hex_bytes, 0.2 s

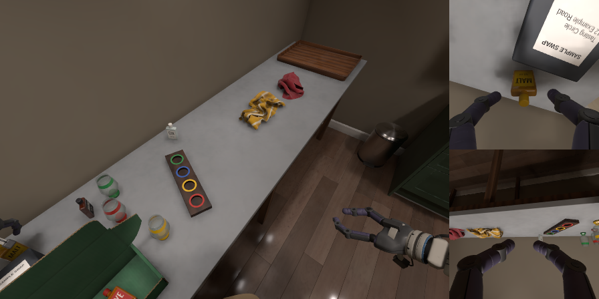R 324 545 247, -48 58 66, -81 0 -59, 26, tips 0 -22 146, 0 21 147. L -633 628 195, -30 95 6, -19 0 -98, 68, tips 0 42 147, 0 -42 147. Base. Head -11 48. Camera 1596, 0 74 67, 100 0 0

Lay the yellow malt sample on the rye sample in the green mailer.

7FC803805800800800CAA8008008008008008007E77F69747FC80982B767800800800800800800800800800800800
